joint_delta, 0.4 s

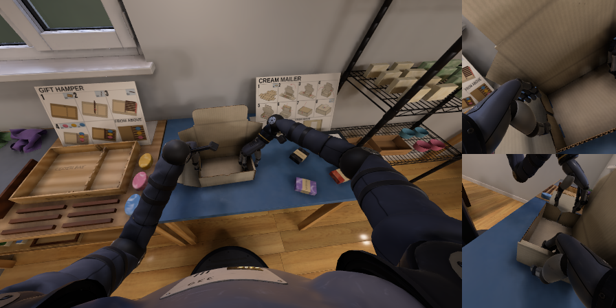R joints 60 31 -75 64 114 -80 -65, 491 -126 24, -39 2 -92, -8 100 5, 13, tips 17 33 124, 21 60 125, 4 61 124, -13 61 121, -28 60 109. L joints 20 11 -29 117 0 -96 38, 505 101 85, 1 -8 -100, -99 -11 0, 59, tips 14 -9 124, 21 -82 125, 4 -85 126, -12 -85 121, -27 -87 110. Torso joints 665. Base. Head -5 52. Camera 120 -6 609, 62 -5 -79, -9 -100 0

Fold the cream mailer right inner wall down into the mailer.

R482585501664438634515494t501504498i500499500m500499500l500500500 L488505495487496518501503t500501500i500496500m500499500r500500500l500500500 T499 B500500500
